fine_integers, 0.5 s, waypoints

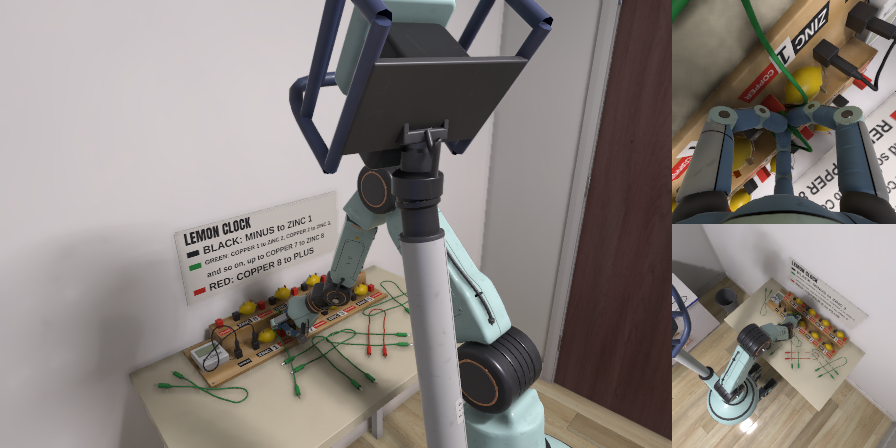R 558 73 43, 68 32 -66, 59 30 75, 5, tips 0 -5 125, 10 7 131, -12 6 132. Base. Camera -300 563 697, 72 -60 -34, -65 -76 -4
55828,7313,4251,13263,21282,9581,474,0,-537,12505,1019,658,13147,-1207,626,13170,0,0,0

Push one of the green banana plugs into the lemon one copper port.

55604,7220,2571,13320,21355,9503,0,0,-437,12605,-492,-265,11897,408,-215,11906,-2,-1,-1
